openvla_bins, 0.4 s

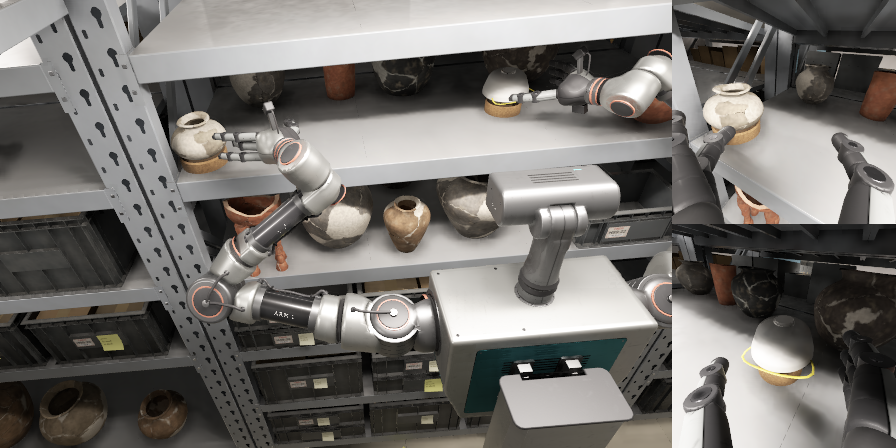R 506 -352 1098, -50 -35 79, 80 -53 27, 126, tips 0 -75 145, 23 74 147, 0 73 147, -23 73 147. L -168 -210 985, -46 -43 78, 88 -36 32, 112, tips 0 66 145, 23 -102 129, 0 -64 147, -23 -102 129. Base. Camera 2118, -8 -77 -63

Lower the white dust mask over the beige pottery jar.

150 166 78 128 128 128 255 128 128 128 128 128 128 128 128 128 128 128 128 128 128 128 128 128 128 227 128 128 128 128 128 128 128 128 128 128 128 128 128 128 128
